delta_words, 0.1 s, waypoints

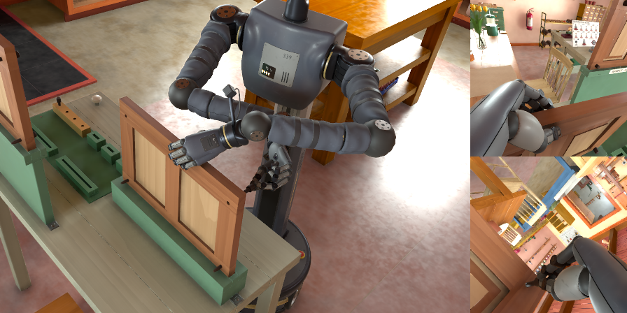R 138 842 884, -71 0 -70, 68 26 -69, 0, tips 15 40 125, 24 49 125, 6 47 124, -10 41 60, -21 40 54. L -63 814 971, -49 70 51, 76 7 64, 18, tips 16 -32 124, 22 -66 126, 4 -65 125, -13 -64 122, -27 -62 109. Base. Camera 1194, 6 65 76, 100 -10 0

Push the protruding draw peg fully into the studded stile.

R left 13 down 1 near 13 tipaway 0 open 1t501508498i499498499m500499500r500500500l500500500 L right 5 down 2 away 6 tipaway 0 close 15t502470487i498520493m501511495r500506499l500503499 B500500500
